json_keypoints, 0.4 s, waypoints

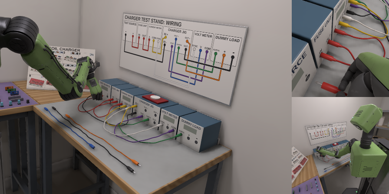R 545 -434 38, 47 -7 -88, -78 -50 -38, 0, tips 18 37 106, 19 53 108, 6 44 65, -10 42 58. Base. Camera -891 -445 536, 93 -18 -31, -15 -98 11
{"arm": {"points": [489.3, -426.2, 143.8, 553.2, -429.0, 41.8, 537.6, -439.1, 34.3], "thumb": [17.8, 36.7, 105.7], "index": [18.9, 53.1, 107.7], "middle": [6.2, 44.3, 65.2], "ring": [-10.5, 42.1, 57.7]}, "base": [0.0, 0.0, 0.000]}

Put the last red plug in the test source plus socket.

{"arm": {"points": [500.3, -437.2, 140.9, 558.3, -438.0, 35.4, 542.1, -447.5, 28.4], "thumb": [18.4, 40.0, 104.1], "index": [19.5, 49.9, 105.5], "middle": [6.2, 44.4, 65.2], "ring": [-10.5, 42.1, 57.8]}}
